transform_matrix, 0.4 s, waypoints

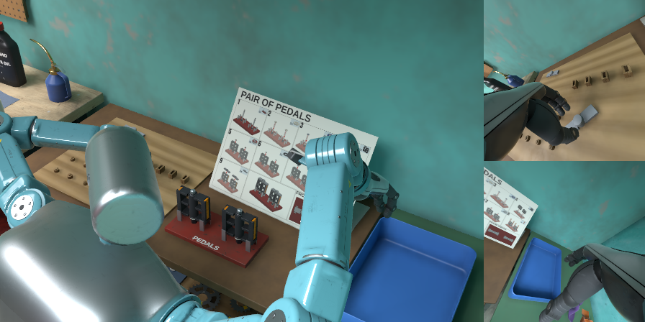R 422 -340 361, 0 0 -100, 97 -26 0, 96, tips 15 -12 123, 21 106 124, 4 106 125. L 451 389 55, 0 0 -100, -67 -74 0, 36, tips 15 -21 124, 24 -73 126, 6 -72 125. Base. Camera -293 -671 1067, 61 52 -60, 66 -75 1
right matrix: 0.258 0.966 0.001 0.422 0.966 -0.258 0.001 -0.340 0.001 0.000 -1.000 0.361; gripper: 0.096; thumb: 0.015 -0.012 0.123; index: 0.021 0.106 0.124; middle: 0.004 0.106 0.125
left matrix: 0.741 -0.672 -0.002 0.451 -0.672 -0.741 -0.002 0.389 -0.001 0.003 -1.000 0.055; gripper: 0.036; thumb: 0.015 -0.021 0.124; index: 0.024 -0.073 0.126; middle: 0.006 -0.072 0.125
base: 0.000 0.000 0.000

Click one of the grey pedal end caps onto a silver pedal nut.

right matrix: 0.243 0.970 0.004 0.421 0.970 -0.243 0.003 -0.340 0.003 0.003 -1.000 0.361
left matrix: 0.741 -0.671 -0.002 0.458 -0.671 -0.741 -0.002 0.387 0.000 0.002 -1.000 0.025; index: 0.024 -0.073 0.125
base: 0.000 0.001 0.000
